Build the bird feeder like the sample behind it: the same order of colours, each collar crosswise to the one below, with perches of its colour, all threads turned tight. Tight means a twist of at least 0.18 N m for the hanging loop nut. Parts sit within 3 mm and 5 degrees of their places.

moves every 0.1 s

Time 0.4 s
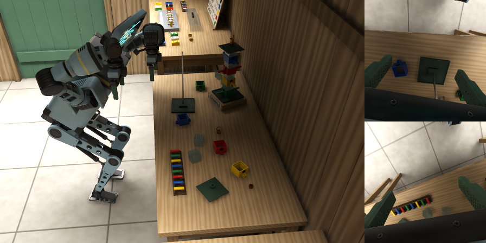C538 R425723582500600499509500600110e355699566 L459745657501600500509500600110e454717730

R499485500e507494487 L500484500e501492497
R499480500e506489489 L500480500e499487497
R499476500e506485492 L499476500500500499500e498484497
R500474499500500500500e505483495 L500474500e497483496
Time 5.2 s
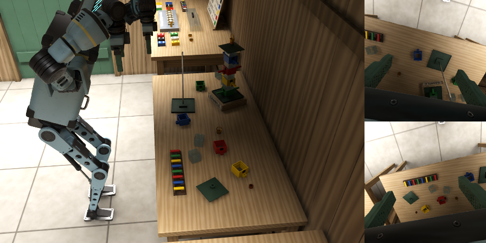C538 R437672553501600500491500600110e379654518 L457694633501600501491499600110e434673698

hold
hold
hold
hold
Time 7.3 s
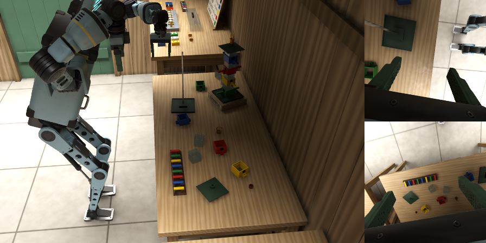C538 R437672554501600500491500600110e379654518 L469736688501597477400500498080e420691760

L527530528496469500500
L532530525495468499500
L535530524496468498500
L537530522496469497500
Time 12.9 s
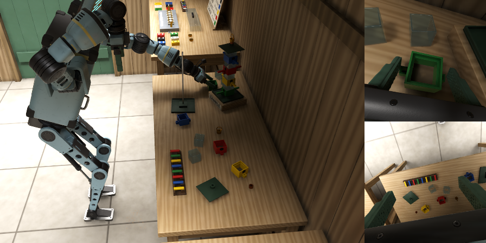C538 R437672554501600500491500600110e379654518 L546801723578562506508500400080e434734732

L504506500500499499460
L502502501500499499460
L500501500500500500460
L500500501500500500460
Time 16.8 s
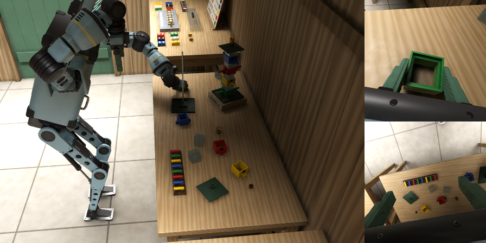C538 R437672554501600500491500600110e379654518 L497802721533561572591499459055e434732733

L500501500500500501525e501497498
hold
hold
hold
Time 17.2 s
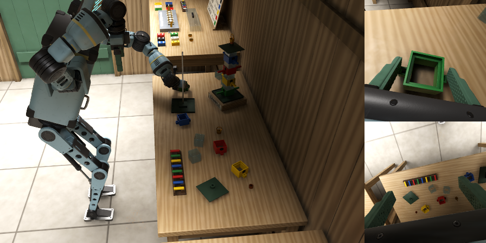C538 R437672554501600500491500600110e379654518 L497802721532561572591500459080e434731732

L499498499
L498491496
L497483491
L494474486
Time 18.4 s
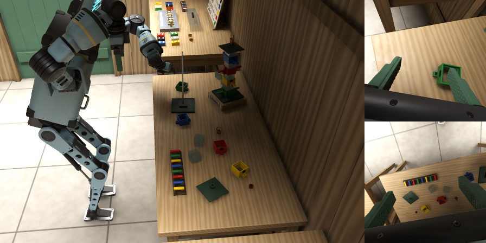C538 R437672554501600500491500600110e379654518 L472777725529572563591500459080e426712756

L457482528492500504500
L457481528492499504500
L457481528492499504500
L457481527492500504500
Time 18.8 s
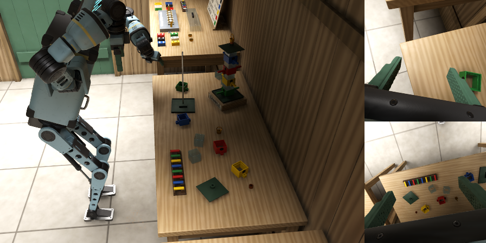C538 R437672554501600500491500600110e379654518 L454769737524581554591500459080e407707775

L457482527492500504500e443492531
L457482527492500504500e438493527
L459482525493499504500
L468486520494499503500
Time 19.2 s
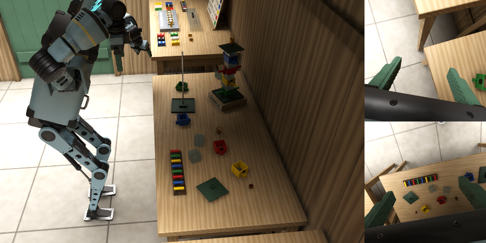C538 R437672554501600500491500600110e379654518 L435760749519588543591500459080e380705788

L478490514496500502500
L489495507
hold
hold
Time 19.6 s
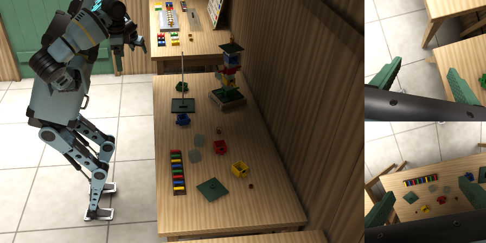C538 R437672554501600500491500600110e379654518 L429758752518590540591500459080e370706790

hold
hold
B502501496
B508501485
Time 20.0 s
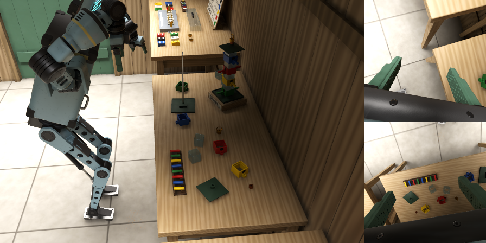C538 R437672553501600500492500600110e378654518 L430758752518590540591500459080e371706790

B517502469
B525503454
B531504443
B535505436
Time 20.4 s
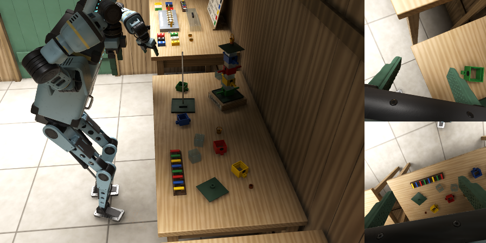C538 R435672545501600500505500600110e372654517 L453758743523590538585500447080e400706787

B537505432
B537504433
L500500500 B534503438
B528503448
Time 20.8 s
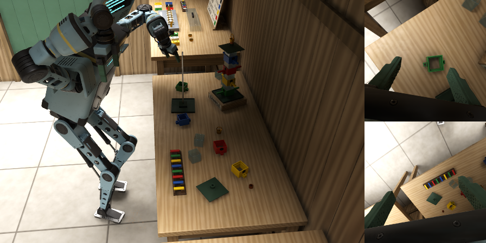C538 R429672532500600500525500597110e362654518 L487758722530590532573500431080e444706777

B521503460
B513502475
hold
hold
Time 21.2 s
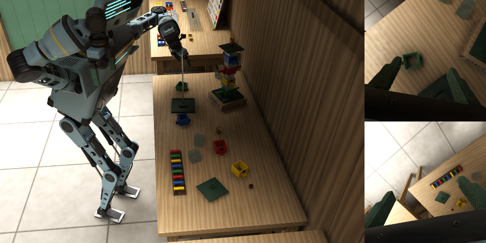C538 R426672527500600500533500594110e358654519 L500758712532590530567501425080e461706770

hold
hold
hold
hold
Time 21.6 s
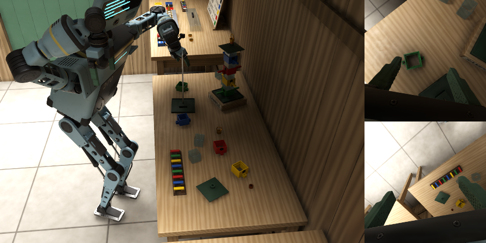C538 R426672527500600500532500595110e358654519 L499758712533590530567500426080e460706770

hold
hold
R500501500 L500501500
R502506500e503507498 L500506500e501509500
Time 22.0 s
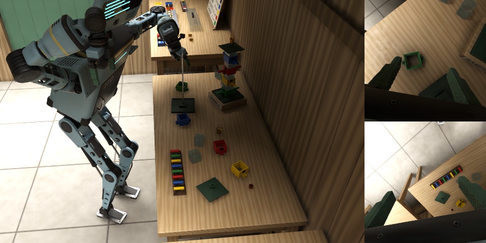C538 R426672527500600499532500595110e358654519 L499758712533590530567500426080e460706770

R502513499500500501500e505516496 L500514500500500501500e502521500
R501520499e505522497 L500520500e502531500
R501524500e501523499 L501525501501500501500e503537499
R500526500e499524499 L499533501501500502500e503537499
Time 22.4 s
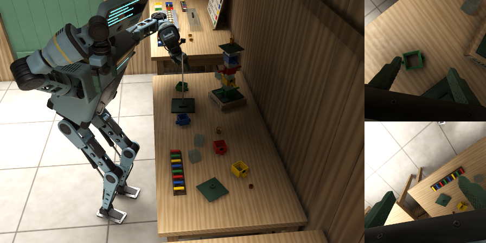C538 R427681527499600500533501595110e359663517 L499767712531590530567502426080e461718770

R499523500e499522499 L498534501501500503500e503531499
R499520500e499520500 L499528501501500503500e503524499
R499518500e500519500 L499524500501500503500e503521499
R500518500e500519500 L498524500501500502500e503520499
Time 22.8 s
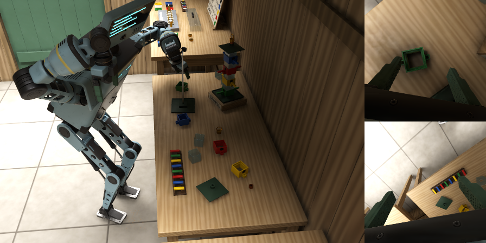C538 R426691527500600500532501595110e359672517 L498780712527591531567506426080e462730769

R500518500e500519500 L498524501501500502500e502520499
R499519500e499520500 L498524501501500502500e502520499
R499520501e499521499 L499525501501500502500e503521499
R499517501e500520500 L499521500500500502500e502520499
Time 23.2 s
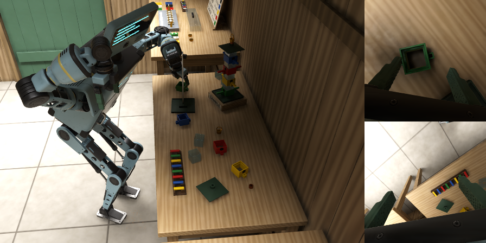C538 R426699527500600500532501595110e359681517 L498791713524591533566509426080e464739769

R499510500500500499500e500515502 L499514500e502516500
R499504500
L500501500
R500500500
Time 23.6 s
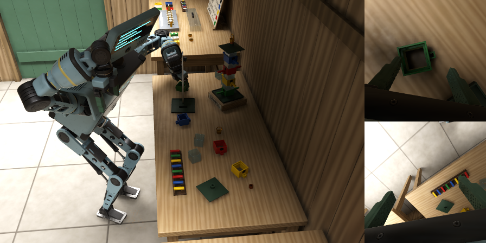C538 R426702527501600499532500595110e359685517 L497795713523592533566510426080e464743769

hold
hold
R500501500
hold
R500501500e499498498 L500501500e501497499
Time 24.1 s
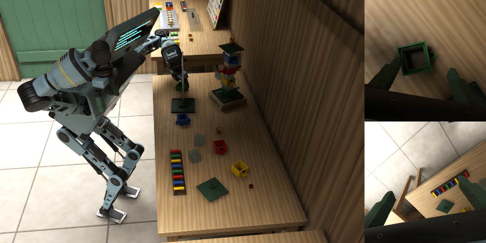C538 R426702527501600500533500595110e359685517 L497795713523592533566510426080e464743769

Re498495497 Le500495499
Re498494496 L500501500e500493499
R501502500e498493496 Le500491499
Re497492496 Le500489498
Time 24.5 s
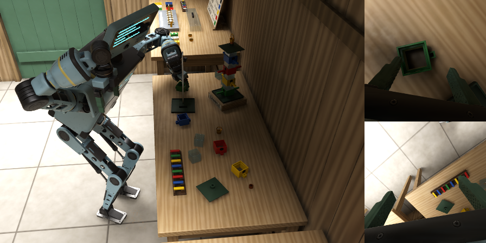C538 R426702527501600499532500595110e358682516 L497795713523592533566510426080e464740769

Re497491495 Le500488498
Re497490494 L500501500e501488498
Re496489494 Le501487498
Re496489495 Le501486498
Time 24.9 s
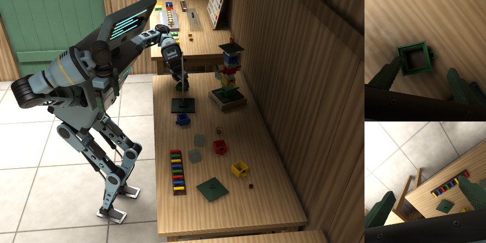C538 R426702527501600499532500595110e356678513 L497795713523592533566510426080e464734768

Re497489495 Le501487498
R500500499e497489495 Le500489497
Re497487496 Le500488497
Re497488496 Le501487497
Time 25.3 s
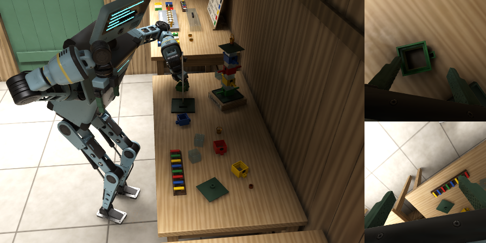C538 R426702527501600500532500595110e354673512 L497795713523592533566510426080e464729767

Re498489497 L500500500e501488497
R500500500e498490498 Le501491497
R500499500e498492498 L500499500e500493498
Re499494499 Le500495498
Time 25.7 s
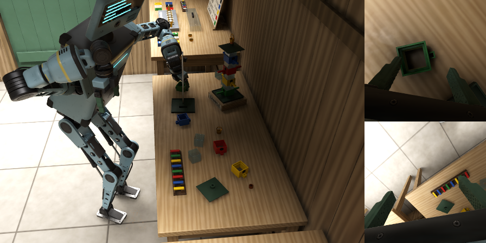C538 R426702527501600499532500595110e353669510 L497795713523592533566510426080e464724766

R500499500 L500499500
R500499500
hold
hold
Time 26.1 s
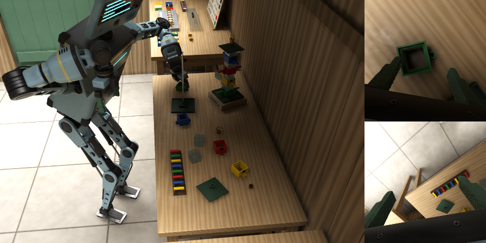C538 R426702527500600500532500595110e353668510 L497795713523592533566510426080e464724766

hold
L500498500
L501491499496500497500
L503483498493501494492
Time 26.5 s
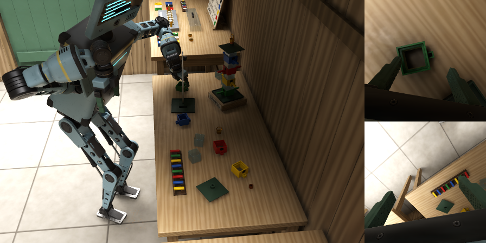C538 R426702527501600500532500595110e353668510 L498793713526592529566505425080e462722767

L506479501495504499500
L511479503498509506500
L517484506501514512500
L522488508503519515500
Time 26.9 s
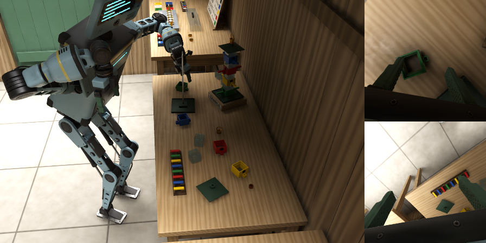C538 R426702527501600500532500595110e353668510 L504785714519595524552511415072e460717770

L525489509502523516500
L527488510500525516500
L529488510497526516500
L530490510495527515500
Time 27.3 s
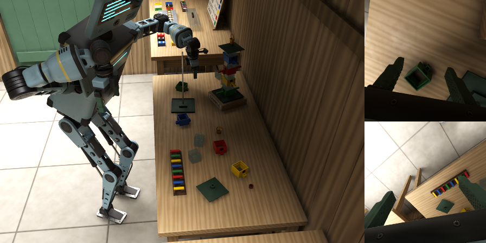C538 R426702527501600500532500595110e353668510 L516780719503598518513517402072e463717767

L531492510492527512500e510497493
L532492509489528510500
L533494510488528507500
L533497509487527503500
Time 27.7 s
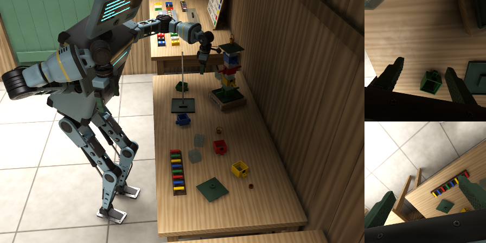C538 R426702527501600500532500595110e353668510 L530777723494600502471500404072e468717764

L534498509486527499500
L534499509485527496500
L535501509485526493500
L535503509485526489500
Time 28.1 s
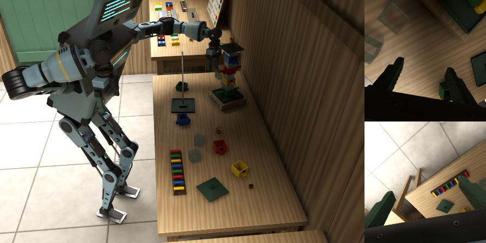C538 R426702527501600500532500595110e353668510 L546777726497598481436484425072e473719759

L534504509487525486500
L534504509489523483500
L531505508491520482500
L527506507493517483500
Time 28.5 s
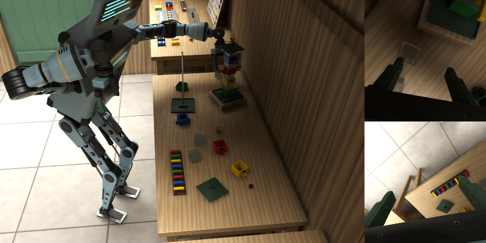C538 R426702527501600500532500595110e353668510 L560779730511593464412492453072e476722755

L521511505495513487500
L514518503496508491500
L508521501497504495500
L503520501
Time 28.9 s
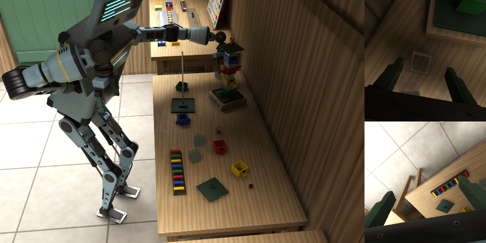C538 R426702527501600500532500595110e353668510 L565787731517589457407500463072e479726750

L500512500
hold
hold
L501508500
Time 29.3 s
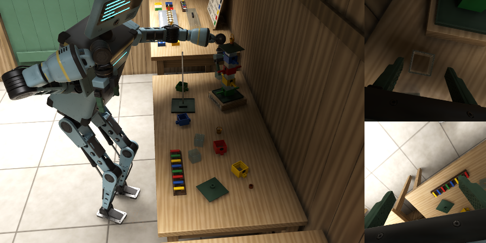C538 R426702527501600500532500595110e353668510 L565789731517589458407500463072e480728750

L503516499
L503522498
L503525497
L503524496
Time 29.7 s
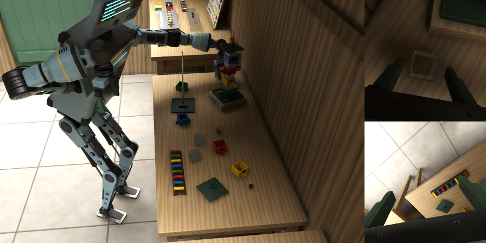C538 R426702527501600500532500595110e353668510 L566799730516589457407500463072e482732744

L503519495
L502512496
L501507498
L501503500
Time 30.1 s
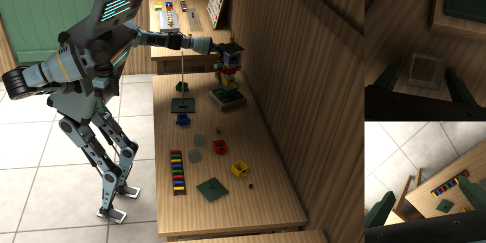C538 R426702527501600500532500595110e353668510 L567804729517589458407500463072e484734739

hold
hold
L500500500500500500469
hold
hold
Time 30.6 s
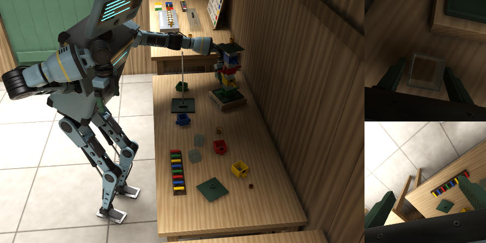C538 R426702527501600500532500595110e353668510 L567804729517589458407500463058e485734738

hold
hold
hold
L500498500500500500492
L500491500
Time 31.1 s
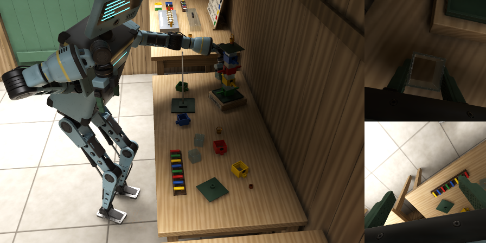C538 R426702527501600500532500595110e353668510 L567803729517589458407500463047e485734739

L500481500
L499470500
L499465500
L498472500500501500500
